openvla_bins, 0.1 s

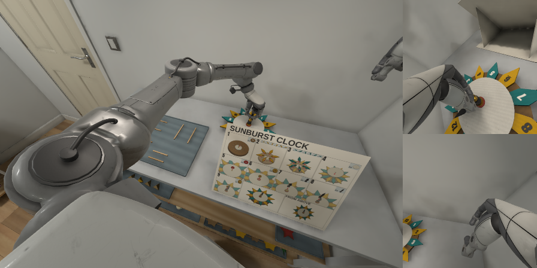R 511 -173 438, -11 59 80, 66 -56 50, 17, tips 16 28 122, 18 74 124, 7 47 80, -11 44 72. L 266 -89 793, 0 67 75, -82 -43 38, 0, tips 19 -46 122, 20 -56 123, 7 -47 76, -11 -43 69. Base. Head 35 48. Camera 1478, 0 -66 -75

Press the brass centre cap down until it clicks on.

128 128 128 128 128 128 41 128 128 128 128 128 128 128 128 128 128 128 128 128 129 130 128 128 128 0 127 130 128 127 126 129 128 128 127 128 128 127 128 128 128 128 128
